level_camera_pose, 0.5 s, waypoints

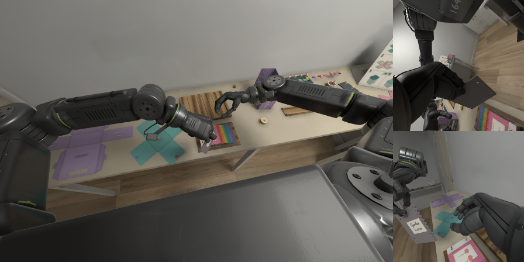R 93 403 312, -58 57 -59, -79 -20 58, 17, tips 13 25 104, 18 54 105, 3 54 105, -10 54 102, -23 56 92. L 33 375 189, 38 90 19, -83 25 50, 0, tips 13 -34 104, 20 -43 106, 5 -45 105, -8 -36 47, -18 -35 43. Base. Head -12 60. Camera 1420, 0 87 50, 100 0 0
R523601328442557441421480558017t500500500i500500500m500500500r500500500l500500500 L508594297538590519417525550000t500500500i500500500m500500500r500500500l500500500 B500500500 E500500

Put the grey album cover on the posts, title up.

R526597317438538431426501567016 L511593298540589522417525550000t503486494i498508497m500505498
